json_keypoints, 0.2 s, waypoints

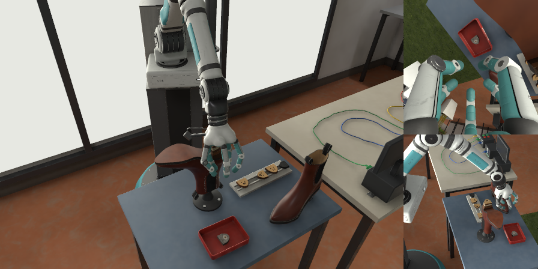R 671 161 278, 36 10 -93, -41 91 -6, 51, tips 0 -34 147, 32 -10 147, 20 27 147, -20 27 147, -32 -11 147. Base. Camera 1348 49 951, -79 5 -62, 7 100 0
{"arm": {"points": [627.6, 149.9, 389.7, 685.4, 128.9, 280.6, 656.1, 193.9, 276.0], "thumb": [0.0, -33.7, 146.5], "index": [32.5, -10.4, 146.7], "middle": [19.9, 27.2, 147.0], "ring": [-19.9, 27.1, 146.6], "little": [-32.4, -10.8, 146.7]}, "base": [0.0, 0.0, 0.000]}

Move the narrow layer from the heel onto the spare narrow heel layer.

{"arm": {"points": [604.5, 150.4, 430.9, 649.5, 126.5, 316.6, 619.3, 190.7, 313.3], "thumb": [0.0, -33.6, 146.5], "middle": [20.1, 27.2, 147.0], "ring": [-19.6, 26.9, 146.0], "little": [-32.7, -11.0, 146.8]}}
